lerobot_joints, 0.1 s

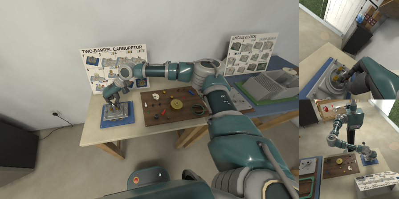R joints 87 22 -96 90 110 -48 -31, 493 129 88, -7 6 -100, 0 100 6, 0, tips 16 37 124, 16 55 126, 7 45 63, -10 43 56, -22 41 51. Torso joints 689. Base. Head -10 52. Camera 128 -15 555, 60 -11 -79, -17 -98 0
{"j1.pos": 86.5, "j2.pos": 21.6, "j3.pos": -96.2, "j4.pos": 89.5, "j5.pos": 110.0, "j6.pos": -47.8, "j7.pos": -31.1, "grip.pos": 0, "thumb_x.pos": 15.5, "thumb_y.pos": 36.6, "thumb_z.pos": 124.1, "index_x.pos": 16.3, "index_y.pos": 55.2, "index_z.pos": 125.5, "middle_x.pos": 6.7, "middle_y.pos": 45.3, "middle_z.pos": 63.0, "ring_x.pos": -10.4, "ring_y.pos": 42.7, "ring_z.pos": 56.2, "little_x.pos": -21.8, "little_y.pos": 41.4, "little_z.pos": 51.2, "t1.pos": 689.2, "forward.pos": 0.0, "left.pos": 0.0, "turn_left.pos": 0.0, "pan.pos": -10.0, "tilt.pos": 52.0}

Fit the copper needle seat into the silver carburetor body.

{"j1.pos": 86.3, "j2.pos": 21.6, "j3.pos": -96.3, "j4.pos": 89.5, "j5.pos": 109.9, "j6.pos": -47.7, "j7.pos": -31.2, "grip.pos": 0, "thumb_x.pos": 17.7, "thumb_y.pos": 47.8, "thumb_z.pos": 120.3, "index_x.pos": 18.1, "index_y.pos": 44.6, "index_z.pos": 121.7, "middle_x.pos": 6.7, "middle_y.pos": 45.2, "middle_z.pos": 62.8, "ring_x.pos": -10.7, "ring_y.pos": 43.0, "ring_z.pos": 56.1, "little_x.pos": -21.4, "little_y.pos": 41.4, "little_z.pos": 51.2, "t1.pos": 689.2, "forward.pos": 0.0, "left.pos": -0.1, "turn_left.pos": 0.0, "pan.pos": -10.0, "tilt.pos": 52.0}
